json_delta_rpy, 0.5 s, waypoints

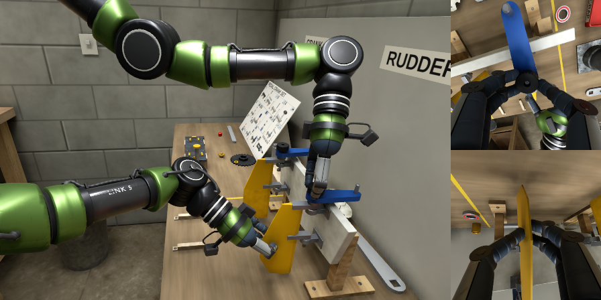R 607 30 107, 72 18 -67, -24 97 1, 2, tips 0 -9 145, 12 11 147, -12 9 147. L 687 32 248, 1 4 -100, -38 -92 -4, 21, tips 0 23 144, 12 -17 146, -12 -13 146. Base. Camera 440 -391 539, 13 89 -43, 99 -14 3

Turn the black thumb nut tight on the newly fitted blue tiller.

{"right": {"position": {"x": 0.6, "y": -2.2, "z": -0.4}, "rotation": {"roll": -0.1, "pitch": 0.0, "yaw": 0.0}, "grip": 0.00, "thumb": {"thumb_x": 0.0, "thumb_y": 11.8, "thumb_z": -5.1}, "index": {"index_x": 0.0, "index_y": -15.1, "index_z": -6.8}, "middle": {"middle_x": 0.0, "middle_y": -14.1, "middle_z": -6.3}}, "left": {"position": {"x": 1.3, "y": -1.8, "z": 0.6}, "rotation": {"roll": -0.1, "pitch": -0.1, "yaw": 15.7}, "grip": 0.24, "thumb": {"thumb_x": 0.0, "thumb_y": 4.4, "thumb_z": 0.4}, "index": {"index_x": 0.0, "index_y": -4.1, "index_z": 0.5}, "middle": {"middle_x": 0.0, "middle_y": -4.5, "middle_z": 0.1}}, "base": {"forward": 0.1, "left": -0.1, "turn_left": 0.0}}
